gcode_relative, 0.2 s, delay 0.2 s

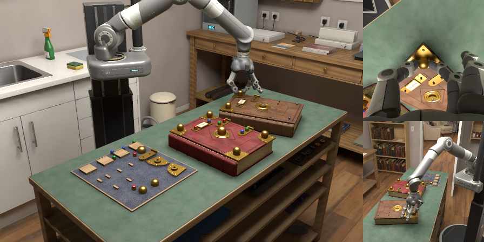R 196 635 963, -1 0 -100, 3 100 0, 22, tips 0 -23 175, 30 99 175, 0 22 177, -30 102 174. Base. Camera 1832 -204 1616, -87 27 -42, 30 95 0

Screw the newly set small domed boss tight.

G91 G1 X0.3 Y-0.4 Z0.0 A0.0 B-0.2 C-22.9 S6.8
